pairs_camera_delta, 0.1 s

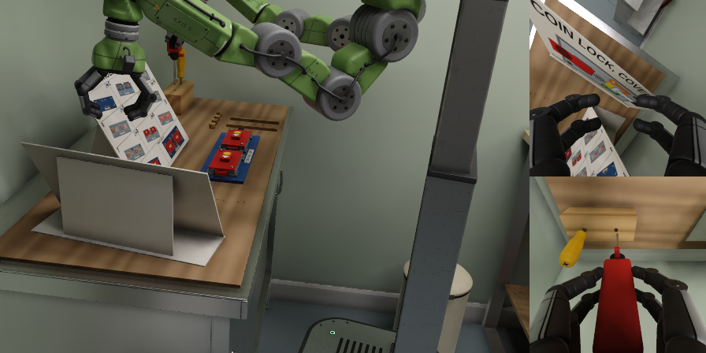R -293 -443 1854, -53 75 39, -9 41 -91, 35, tips 18 -25 146, 18 25 146, -18 25 146, -18 -25 146. L -287 -112 1076, -19 91 36, -90 -2 -43, 45, tips 18 31 131, 18 -30 131, -18 -30 131, -18 29 130. Base. Camera 621, 6 -91 -41

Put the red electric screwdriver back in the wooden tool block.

R: position x=-2 y=+7 z=+6 rotation rx=+0.1 ry=+0.2 rz=+0.7 grip=-15 thumb thumb_x=+0 thumb_y=+35 thumb_z=-16 index index_x=-1 index_y=-46 index_z=-26 middle middle_x=-1 middle_y=-47 middle_z=-27 ring ring_x=-1 ring_y=+48 ring_z=-31 | L: position x=+0 y=+0 z=+0 rotation rx=+0.1 ry=+0.0 rz=-0.1 grip=-1 thumb thumb_x=+0 thumb_y=-1 thumb_z=+0 index index_x=+0 index_y=+0 index_z=+0 middle middle_x=+0 middle_y=+1 middle_z=-1 ring ring_x=+0 ring_y=+0 ring_z=+0 | base forward=+0 left=+0 turn_left=+0.0
